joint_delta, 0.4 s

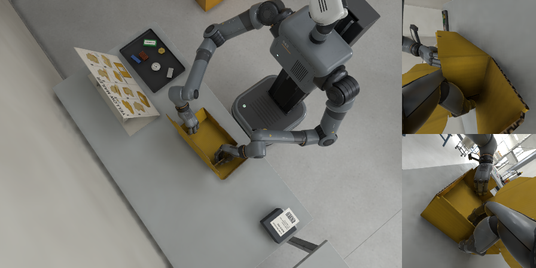R joints 39 35 -33 88 76 -71 -62, 615 -96 40, 21 3 -98, -6 100 1, 36, tips 17 18 124, 26 71 125, 6 70 125, -15 69 122. L joints 6 26 -25 112 27 -48 -67, 595 136 27, 75 15 -64, -14 99 8, 0, tips 16 -34 123, 24 -48 124, 6 -49 124, -13 -49 120. Torso joints 613. Base. Camera 792 248 1511, -13 -18 -97, -81 58 0

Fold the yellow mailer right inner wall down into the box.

R504486492464494515477498t500501500i500499500m500500500r500500500 L496501498492503514491500t503480493i499508496m500502499r500502499 B500500500
